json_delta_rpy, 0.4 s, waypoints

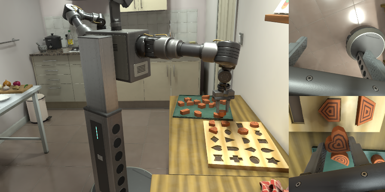R 307 -549 868, 0 0 -100, -69 72 0, 43. L 371 517 1097, 0 0 -100, 0 -100 0, 110. Base. Camera -939 -1059 1433, 71 62 -34, 65 -76 -5

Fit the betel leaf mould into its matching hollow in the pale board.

{"right": {"position": {"x": -141.2, "y": -50.1, "z": -0.1}, "rotation": {"roll": -0.3, "pitch": 0.1, "yaw": 16.3}, "grip": 0.31}, "left": {"position": {"x": 0.2, "y": 0.3, "z": -0.2}}}
